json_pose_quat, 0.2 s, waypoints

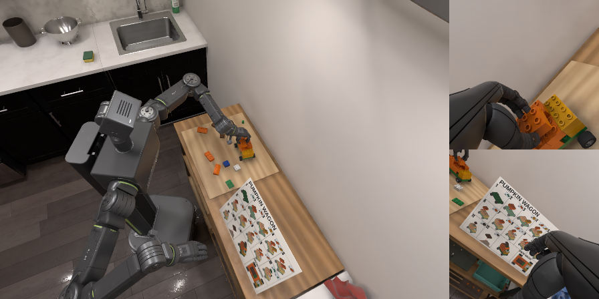R 360 -339 1152, 0 0 -100, 91 42 0, 81, tips 13 -10 103, 18 89 104, 3 90 105, -11 90 102, -24 88 86. L 530 304 953, 10 4 -99, -93 -36 -11, 27, tips 13 -19 104, 20 -59 105, 5 -59 105, -8 -35 47, -18 -36 43. Base. Camera 480 -497 2068, -4 55 -83, 99 10 2
{"right": {"position": [0.360, -0.339, 1.152], "rotation": [0.001, -0.538, -0.843, -0.001], "gripper": 0.081, "thumb": [0.013, -0.010, 0.103], "index": [0.018, 0.089, 0.104], "middle": [0.003, 0.090, 0.105], "ring": [-0.011, 0.090, 0.102], "little": [-0.024, 0.088, 0.086]}, "left": {"position": [0.530, 0.304, 0.953], "rotation": [0.046, -0.823, 0.566, -0.028], "gripper": 0.027, "thumb": [0.013, -0.019, 0.104], "index": [0.020, -0.059, 0.105], "middle": [0.005, -0.059, 0.105], "ring": [-0.008, -0.035, 0.047], "little": [-0.018, -0.036, 0.043]}, "base": [0.000, 0.000, 0.000]}

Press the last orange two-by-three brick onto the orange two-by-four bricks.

{"right": {"position": [0.360, -0.338, 1.152]}, "left": {"position": [0.534, 0.304, 0.945], "rotation": [0.032, -0.829, 0.557, -0.041], "gripper": 0.013, "thumb": [0.014, -0.031, 0.101], "index": [0.020, -0.052, 0.103], "middle": [0.005, -0.054, 0.103], "ring": [-0.008, -0.034, 0.048]}, "base": [0.000, 0.001, 0.000]}
